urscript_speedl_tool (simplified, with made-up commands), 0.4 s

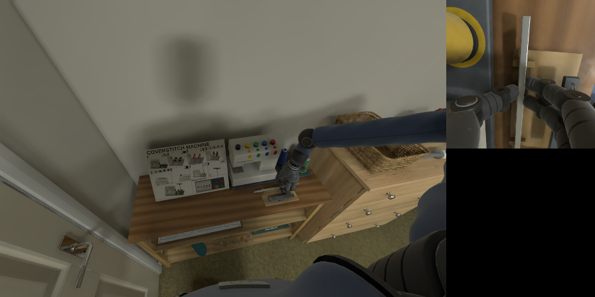R 344 848 529, -5 100 0, 20 1 -98, 5, tips 0 -13 176, 15 14 178, -15 14 178. Base. Camera 878, 0 71 70, 100 0 0

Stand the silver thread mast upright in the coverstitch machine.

speedl(in_tool([0.000, 0.000, -0.028, 0.01, 0.00, 0.00]), a=5)
rq_move(255)
set_thumb([0.000, 0.008, -0.005])
set_index([0.000, -0.009, -0.005])
set_middle([0.000, -0.005, -0.003])
set_base([0.000, 0.000, 0.000])
